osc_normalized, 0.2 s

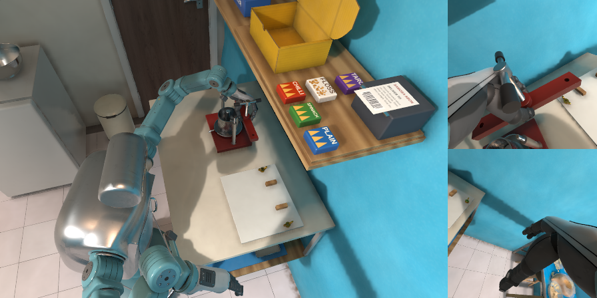R 471 -275 345, 0 0 -100, 100 0 0, 96, tips 15 -12 123, 21 106 124, 4 106 125. L 542 417 242, 10 -29 -95, -94 -34 0, 27, tips 15 -26 124, 24 -68 125, 7 -68 125. Base. Camera 503 -443 1144, -4 61 -80, 100 7 1

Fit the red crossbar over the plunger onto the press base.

[0.000, 0.000, 0.000, 0.000, 0.000, 0.000, -1.00, 0.000, 0.000, 0.000, 0.000, 0.000, 0.000, 0.000, 0.000, 0.000, -0.126, 0.197, 0.043, 0.010, 0.012, -0.001, 0.76, 0.000, 0.000, 0.000, 0.000, 0.000, 0.000, 0.000, 0.000, 0.000, 0.000, 0.000, 0.000]
